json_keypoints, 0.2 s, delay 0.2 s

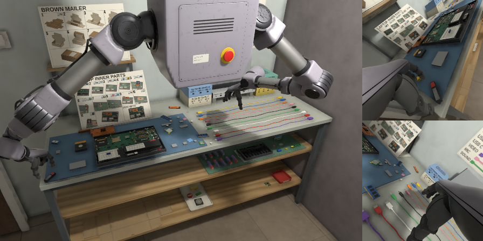R 320 -370 173, 0 0 -100, 97 25 0, 96, tips 15 -12 123, 26 105 124, 5 106 125, -16 106 122, -40 102 103. L 268 602 50, 1 -1 -100, -84 55 -1, 42, tips 15 -7 124, 24 -85 125, 5 -43 74, -11 -40 66, -27 -37 60. Base. Camera -738 353 814, 80 -31 -52, -36 -93 0
{"right": {"points": [319.6, -370.3, 292.6, 263.7, -384.4, 172.4, 376.1, -355.8, 172.7], "thumb": [15.0, -12.0, 123.1], "index": [25.9, 105.5, 124.4], "middle": [5.0, 106.3, 125.3], "ring": [-16.1, 106.2, 121.7], "little": [-39.7, 102.0, 103.2]}, "left": {"points": [267.4, 603.5, 170.1, 242.6, 619.1, 49.7, 294.3, 585.4, 50.5], "thumb": [14.7, -7.2, 124.1], "index": [23.9, -84.8, 125.5], "middle": [5.0, -43.1, 74.0], "ring": [-11.3, -40.1, 65.7], "little": [-27.0, -37.3, 59.6]}, "base": [0.0, 0.0, 0.000]}

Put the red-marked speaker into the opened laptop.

{"right": {"thumb": [15.0, -11.9, 123.1], "index": [25.9, 105.4, 124.4], "middle": [5.0, 106.2, 125.3], "ring": [-16.1, 106.2, 121.8]}, "left": {"points": [262.9, 596.8, 157.6, 238.0, 612.5, 37.2, 290.0, 578.5, 38.0], "thumb": [14.8, -6.9, 124.1], "index": [23.8, -85.0, 125.5], "middle": [5.0, -43.1, 74.1], "ring": [-11.5, -39.9, 65.2], "little": [-27.0, -37.3, 59.7]}}
